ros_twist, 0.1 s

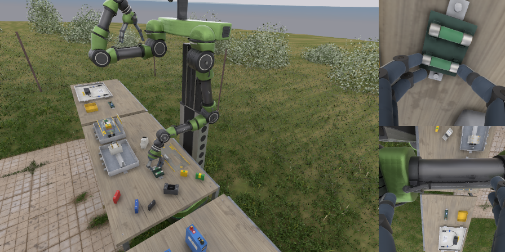R 241 -241 1634, 0 0 -100, 100 0 0, 126, tips 0 -75 146, 12 74 147, -12 74 147. L 374 165 910, 0 0 -100, 100 5 0, 43, tips 0 29 145, 12 -33 146, -12 -28 146. Base. Camera 814 943 1800, -58 -62 -54, -75 66 4

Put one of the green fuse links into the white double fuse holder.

right_twist: {linear: {x: 0.000, y: 0.000, z: 0.000}, angular: {x: 0.00, y: 0.00, z: 0.00}}
right_gripper: {position: 0.126}
right_thumb: {thumb_x: 0.000, thumb_y: 0.000, thumb_z: 0.000}
right_index: {index_x: 0.000, index_y: 0.000, index_z: 0.000}
right_middle: {middle_x: 0.000, middle_y: 0.000, middle_z: 0.000}
left_twist: {linear: {x: 0.000, y: 0.000, z: 0.000}, angular: {x: 0.00, y: 0.00, z: 0.00}}
left_gripper: {position: 0.026}
left_thumb: {thumb_x: 0.000, thumb_y: 0.000, thumb_z: 0.000}
left_index: {index_x: 0.000, index_y: 0.032, index_z: -0.001}
left_middle: {middle_x: 0.000, middle_y: 0.009, middle_z: 0.001}
cmd_vel: {linear: {x: 0.000, y: 0.000}, angular: {z: 0.00}}
